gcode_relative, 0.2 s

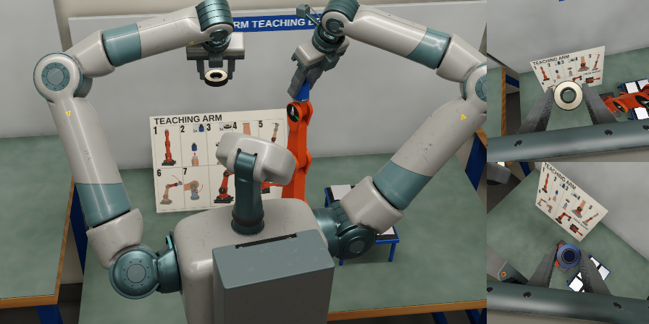R 398 -231 1241, 37 15 -92, 40 -92 0, 42. L 462 -33 1275, 53 -12 -84, -22 -98 0, 56. Base. Camera -859 260 2114, 74 -20 -64, -26 -97 1

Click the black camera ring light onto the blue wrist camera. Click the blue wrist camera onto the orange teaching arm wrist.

T1 G91 G1 X-0.6 Y0.5 Z0.3 A0.0 B0.0 C0.0 S70.4
T2 G91 G1 X-0.7 Y0.4 Z0.2 A0.0 B0.0 C0.0 S46.4
